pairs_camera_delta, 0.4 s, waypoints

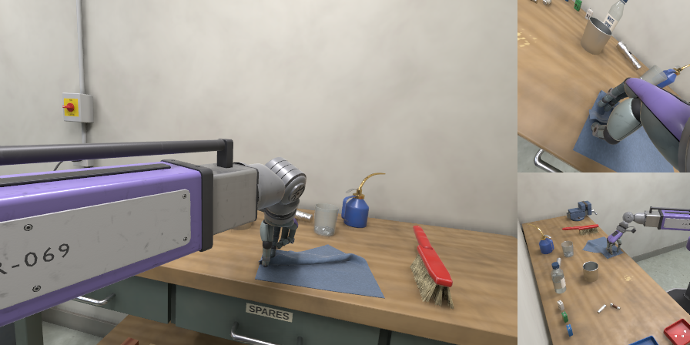R 21 192 605, -13 98 17, 19 -14 97, 32, tips 15 24 122, 23 71 123, 7 71 123, -8 32 79, -18 33 70. Camera 310, 7 -98 -16

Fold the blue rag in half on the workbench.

position x=+3 y=-17 z=-2 rotation rx=+0.0 ry=+0.5 rz=+0.1 thumb thumb_x=+0 thumb_y=+0 thumb_z=+0 index index_x=+0 index_y=+0 index_z=+0 middle middle_x=-1 middle_y=+1 middle_z=+0 ring ring_x=+0 ring_y=+0 ring_z=+0 little little_x=+0 little_y=+0 little_z=+1
